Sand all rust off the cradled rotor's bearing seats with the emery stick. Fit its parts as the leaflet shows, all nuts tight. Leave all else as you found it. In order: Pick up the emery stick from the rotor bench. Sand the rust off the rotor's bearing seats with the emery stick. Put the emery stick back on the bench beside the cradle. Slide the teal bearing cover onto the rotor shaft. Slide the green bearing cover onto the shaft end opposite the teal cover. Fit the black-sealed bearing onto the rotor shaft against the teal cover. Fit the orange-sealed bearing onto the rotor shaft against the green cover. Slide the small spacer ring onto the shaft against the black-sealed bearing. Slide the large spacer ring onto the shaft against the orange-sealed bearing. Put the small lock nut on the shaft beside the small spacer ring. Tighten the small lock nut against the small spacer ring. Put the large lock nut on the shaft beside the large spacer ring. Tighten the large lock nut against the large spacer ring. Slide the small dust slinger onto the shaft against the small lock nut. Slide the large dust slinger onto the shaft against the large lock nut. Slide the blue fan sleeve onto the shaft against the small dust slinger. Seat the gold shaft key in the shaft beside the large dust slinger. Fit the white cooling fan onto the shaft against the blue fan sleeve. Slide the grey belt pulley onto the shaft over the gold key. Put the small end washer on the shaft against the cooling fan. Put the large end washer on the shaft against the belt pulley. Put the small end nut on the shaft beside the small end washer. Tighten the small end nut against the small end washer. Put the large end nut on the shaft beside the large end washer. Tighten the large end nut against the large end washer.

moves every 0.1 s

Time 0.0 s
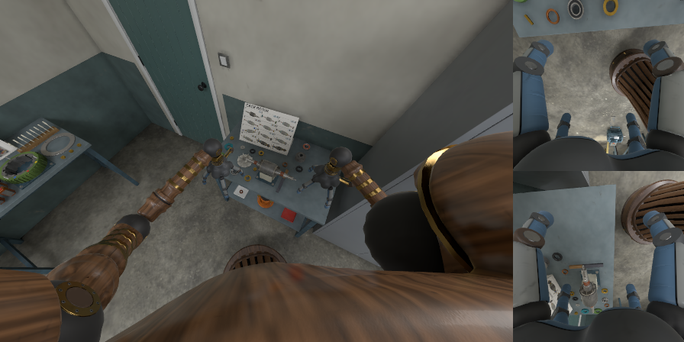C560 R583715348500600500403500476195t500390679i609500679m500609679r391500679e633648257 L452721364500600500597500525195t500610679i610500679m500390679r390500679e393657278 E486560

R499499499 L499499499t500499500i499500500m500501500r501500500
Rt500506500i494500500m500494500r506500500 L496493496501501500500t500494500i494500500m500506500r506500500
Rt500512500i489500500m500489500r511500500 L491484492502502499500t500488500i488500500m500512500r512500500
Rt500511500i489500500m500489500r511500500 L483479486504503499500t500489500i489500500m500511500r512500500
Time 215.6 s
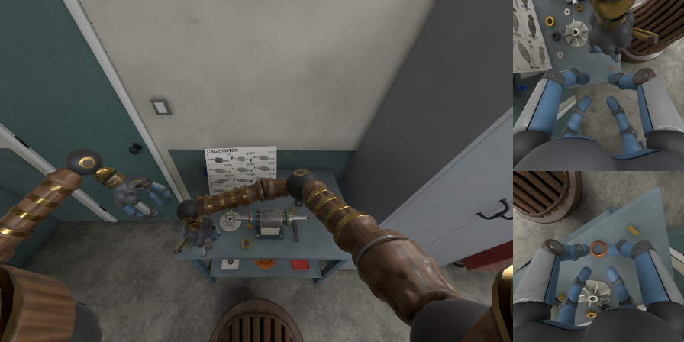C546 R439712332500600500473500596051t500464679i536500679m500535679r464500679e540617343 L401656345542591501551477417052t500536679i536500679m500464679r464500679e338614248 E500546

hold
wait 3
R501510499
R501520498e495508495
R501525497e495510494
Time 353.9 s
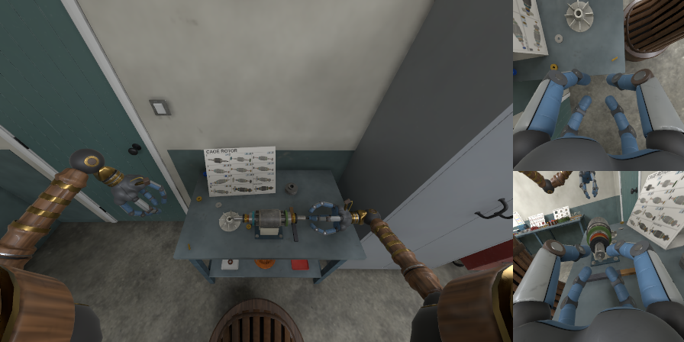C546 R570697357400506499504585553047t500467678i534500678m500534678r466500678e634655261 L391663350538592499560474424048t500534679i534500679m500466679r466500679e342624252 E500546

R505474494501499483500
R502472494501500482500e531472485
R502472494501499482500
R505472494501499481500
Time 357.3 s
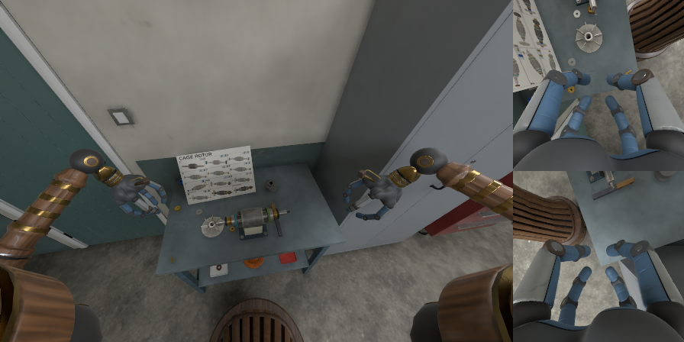C546 R599656347458591500576535555047t500467678i534500678m500534678r466500678e672587252 L391663350538592499560474424048t500534679i534500679m500466679r466500679e342624252 E500546

B500501441
B500500451
B500500465
B500500482
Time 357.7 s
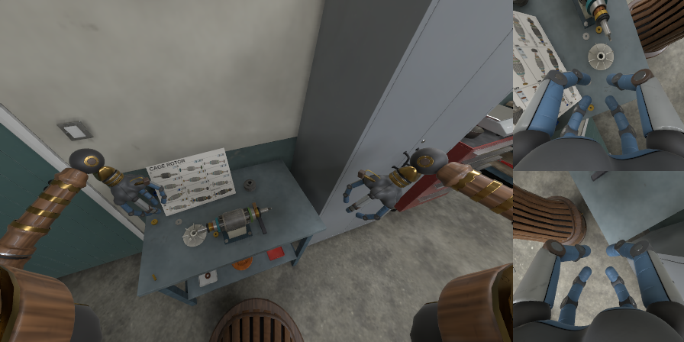C546 R599656347458591500575535555047t500467678i534500678m500534678r466500678e671588252 L391663350538592499560474424048t500534679i534500679m500466679r466500679e341624252 E500546

R499499499
hold
hold
hold
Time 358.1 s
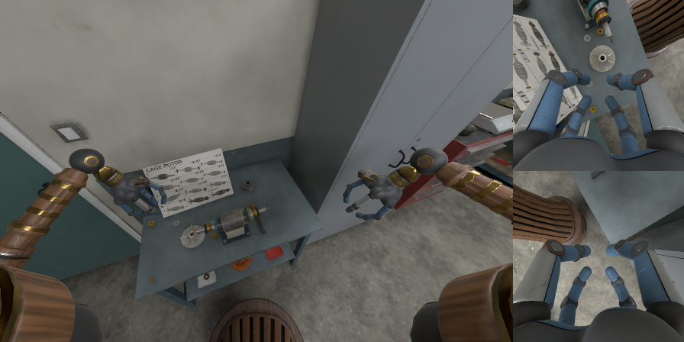C546 R599656347458591500575535555047t500467678i534500678m500534678r466500678e672587252 L391663350538592499560474424048t500534679i534500679m500466679r466500679e342624252 E500546

hold
L492506504501504502500
L481514511502508504500
L472521518503512506500
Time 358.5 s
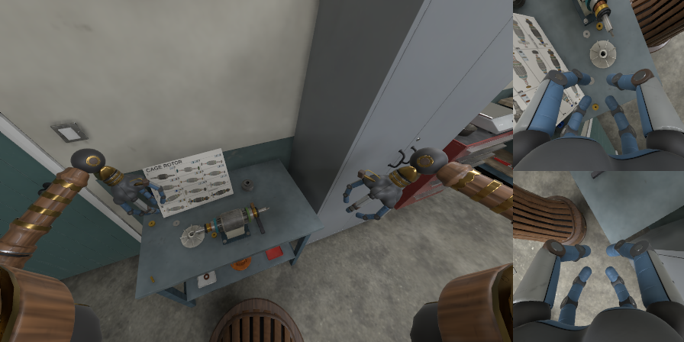C546 R599656347458591500575535555047t500467678i534500678m500534678r466500678e671587253 L387666353536593498556477420048t500534679i534500679m500466679r466500679e341623254 E500546

L465526522504515507500
L462528524505517508500e498489519
L461528523505517508500e498488520
L461528522504517507500e500491520
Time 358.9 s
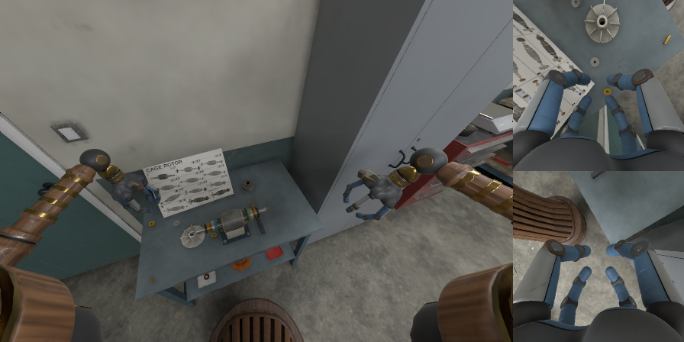C546 R599656347458591499576535555047t500467678i534500678m500534678r466500678e672587252 L371678363526597496536486408048t500534679i534500679m500466679r466500679e341619262 E500546

L461528522504517507500e501493520
L461528522505517506500e502493521
L460528522505517506500e503493521
L460528522504517506500
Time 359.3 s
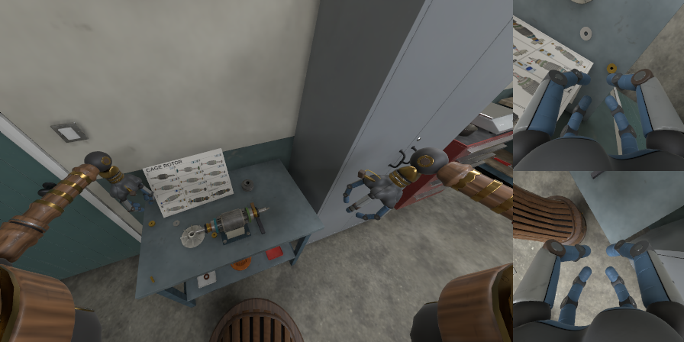C546 R599656347458591500576535555047t500467678i534500678m500534678r466500678e672587252 L353691372517598495512493401048t500534679i534500679m500466679r466500679e342616271 E500546

L462527523504517506500
L466524526504518506500
L470521529504518506500
L479514534505517507500
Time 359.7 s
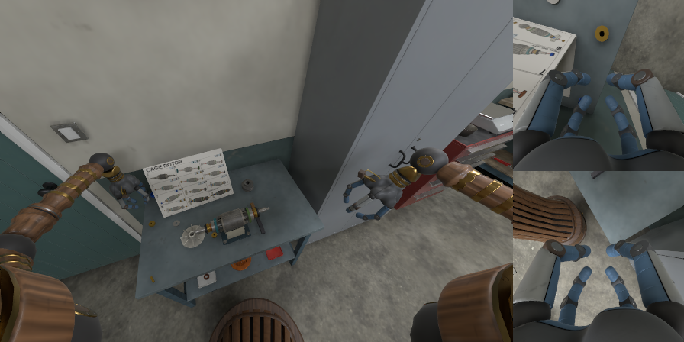C546 R599656347458591500576535555047t500467678i534500678m500534678r466500678e672587252 L338702384510599496485497401048t500534679i534500679m500466679r466500679e346614285 E500546

L488508537505517507500e515492537
L495506536504515507500e517492535
L499507531504512507500e517496530
L501509519503507505500
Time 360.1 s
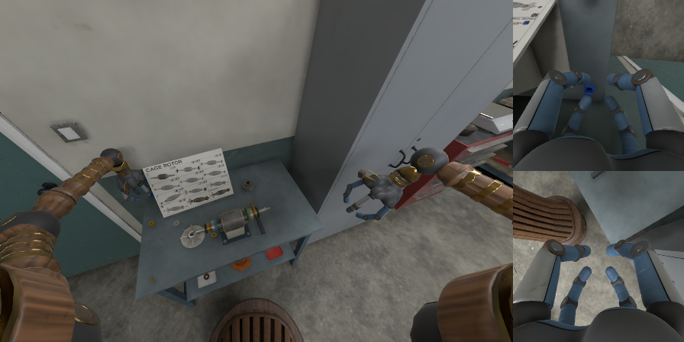C546 R599656347458591499576535555047t500467678i534500678m500534678r466500678e672587252 L333707399501600500464500407048t500534679i534500679m500466679r466500679e353612299 E500546

L501508508
L500505501
hold
hold
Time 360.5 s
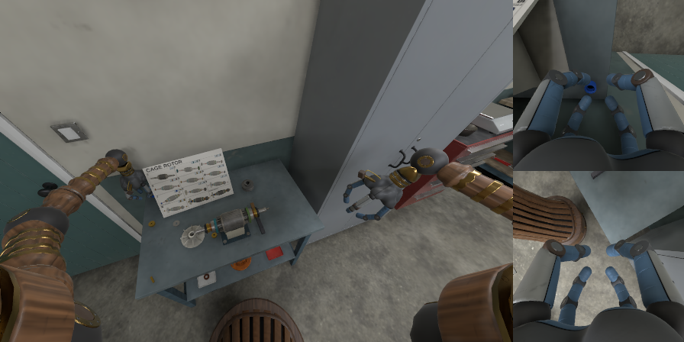C546 R599656347458591499576535555047t500467678i534500678m500534678r466500678e672587251 L333709401499600501462500408048t500534679i534500679m500466679r466500679e355612301 E500546

hold
hold
hold
L501499500
L502498500
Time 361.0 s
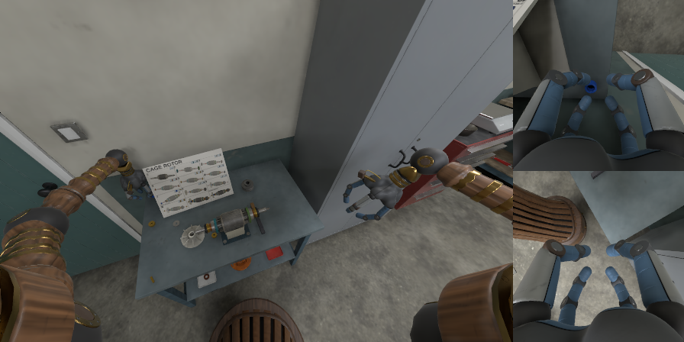C546 R599656347458591499576535555047t500467678i534500678m500534678r466500678e672587252 L334709401499600501462500408048t500534679i534500679m500466679r466500679e355612301 E500546

hold
L500499499
hold
hold
Rt500496502i506500503m500504502r494500502
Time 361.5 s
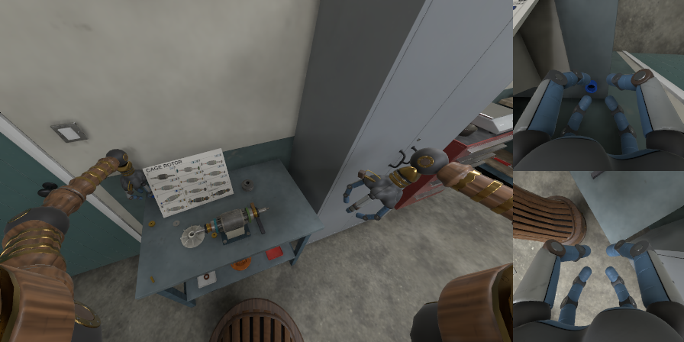C546 R599656347458591499576535555047t500467678i534500678m500534678r466500678e672587252 L334709401499600501462500408048t500534679i534500679m500466679r466500679e355612301 E500546

Rt500478506i525500506m500522506r475500506
Rt500452507i574500501m500548506r426500501
Rt500443502i597500482m500558500r403500482
Rt500450494i581500474m500554494r420500474
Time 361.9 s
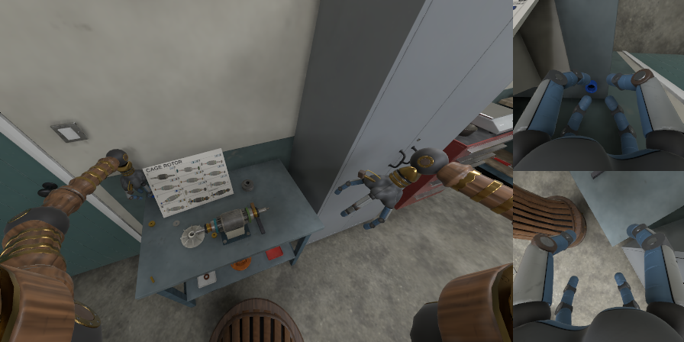C546 R599656347458591499576535555136t500421686i601500683m500576685r400500683e672587252 L334709401499600501462500408048t500534679i534500679m500466679r466500679e355612301 E500546

Rt500470493r457500477
Ri518500487r482500487
Rt500494498
hold
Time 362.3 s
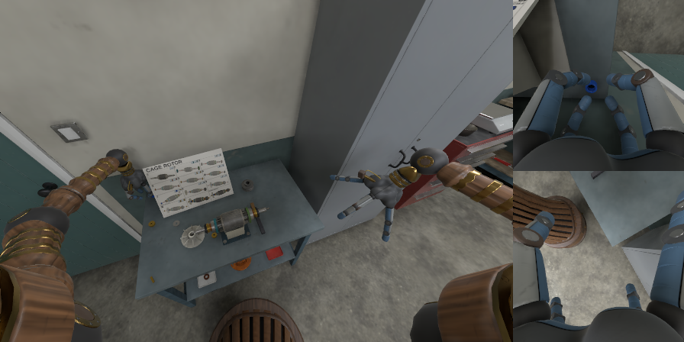C546 R599656347458591499576535555195t500391679i645500658m500609679r355500659e672587252 L334709401499600501462500408048t500534679i534500679m500466679r466500679e355612301 E500546

Rt500499500
Rt500504500m500498500 Lt500501500i501500500m500499500r499500500
Rt500512500m500493500 L498507498502501501500t500503500i503500500m500497500r497500500
Rt500512500m500488500 L495518498503502502500
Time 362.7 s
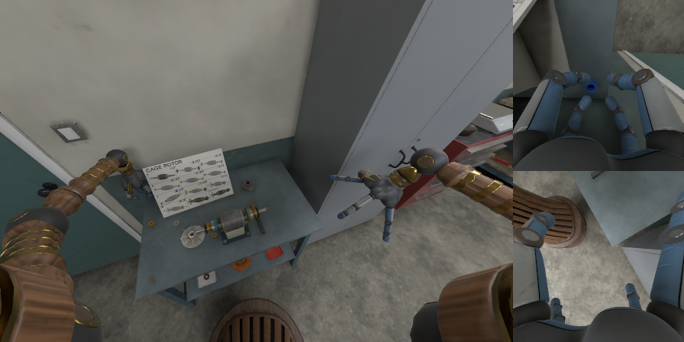C546 R599656347458591499576535555191t500395679i645500659m500606679r355500658e672587252 L333710401498600502461501408050t500535679i535500679m500465679r465500679e355613300 E500546

Rt500510500m500489500 L495524498503502501500
Rt500507500m500489500 L496524499502501501500
Rt500505500m500489500 L498518499502501501500
Rt500505500m500489500 L500510500
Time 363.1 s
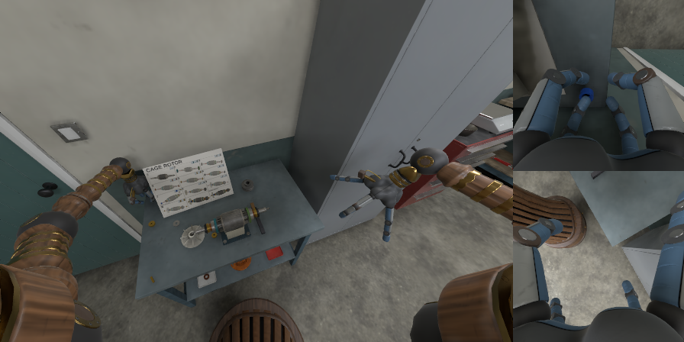C546 R599656347458591499576535555164t500407679i645500659m500591679r355500658e672587252 L332720401497600505459503409054t500537679i537500679m500463679r463500679e357618301 E500546

Rt500506500m500489500 L501503495
Rt500507500m500489500 L502500489
Rt500508500m500489500 L502499486e492500488
Rt500508500m500488500 L502499485
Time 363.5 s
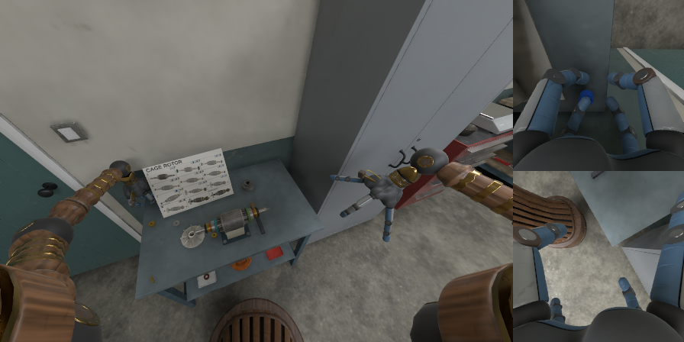C546 R599656347458591499575535555142t500415679i645500659m500577679r355500658e672587252 L332722398496600506459504409054t500537679i537500679m500463679r463500679e355619296 E500546

Rt500508500m500488500 L502498486
Rt500508500m500488500 L502500486
Rt500508500m500488500 L502500486
Rt500508500m500488500 L502499486
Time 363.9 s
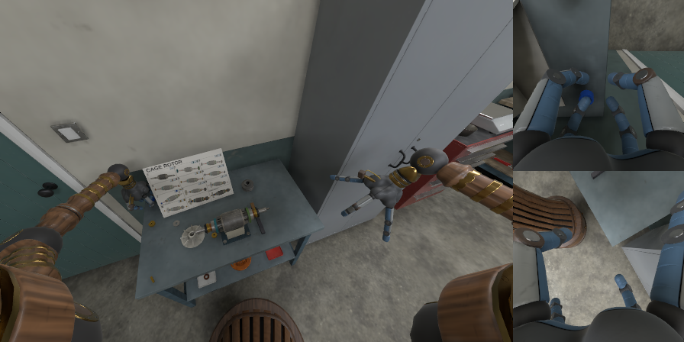C546 R599656347458591499575535555117t500426679i645500659m500563679r355500658e672587252 L333722392496600506459504409054t500537679i537500679m500463679r463500679e352621289 E500546

Rt500509500m500488500 L501497491
Rt500511500m500487500 L500496496
Rt500512500m500487496 L500492499
Rt500512500m500487491 L501487500t500498500i498500500m500502500r502500500
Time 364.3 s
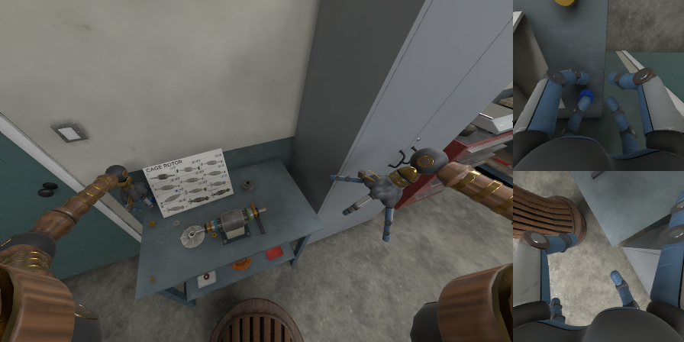C546 R599656347458591499576535555089t500439679i645500659m500548678r355500658e672587252 L333720390496600506459504409054t500537679i537500679m500463679r463500679e350620287 E500546

Rt500513500m500489489 L502487504499500499500t500498499i497500499m500503499r502500499
Rt500513498m500488488 L503492508498500499500t500495498i492500497m500507497r507500497
Rt500513493m500489492 L504495512497500499500t500497500i497500500m500503500r503500500
Rt500512489m500489496 L505496513497500498500t500498499i497500499m500503499r503500499
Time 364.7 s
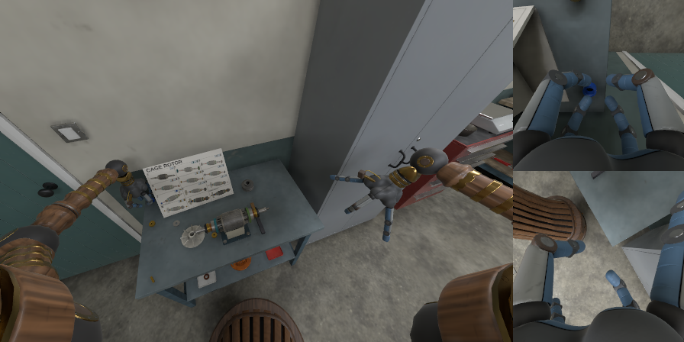C546 R599656347458591499576535555057t500456676i645500659m500532664r355500658e672587252 L334716394498600503459502409045t500533678i531500677m500468677r468500677e352618292 E500546

Rt500511487m500490498 L505496512498500498500t500496498i495500498m500506498r506500498
Rt500511490m500494499 L504495511498500499500t500501501i501500501m500499501r499500501
Rt500509495m500494500 L503496507t500499500i498500500m500502500r502500500
Rt500507498 Lt500496499i495500498m500505498r505500498
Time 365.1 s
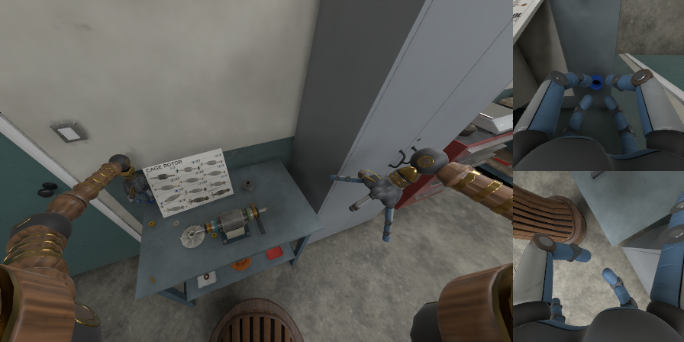C546 R599656347458591499576535555033t500470663i645500659m500523663r355500658e672587252 L336715398500600500459500409043t500532678i530500678m500470678r470500678e355616299 E500546

Rt500505500 L500499499t500500501i502500501m500498501r498500501
Rt500504500
Rt500504500
Rt500501500m500499499
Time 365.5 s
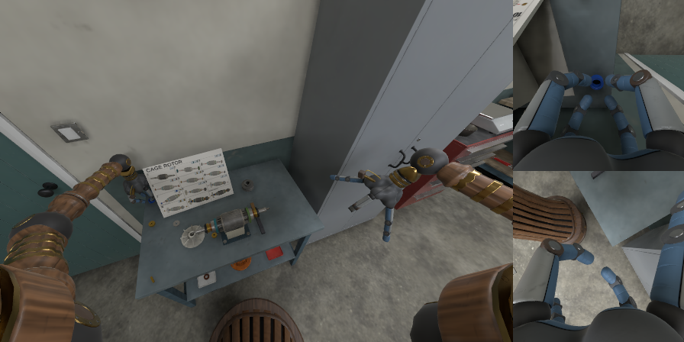C546 R599656347458591500576535555025t500475663i645500659m500520663r355500658e672587252 L336715399500600500459500409043t500531679i531500678m500469678r469500678e355616299 E500546

Rt500502498i499500500m500496497r502500501 Lt500501500
Rt500503500i501500499m499500500r499500499
Rt500502499i501500499m500498499r500501500 L500500499
Rt500502499i500500499m500496498r504500504 L500509500e506501509
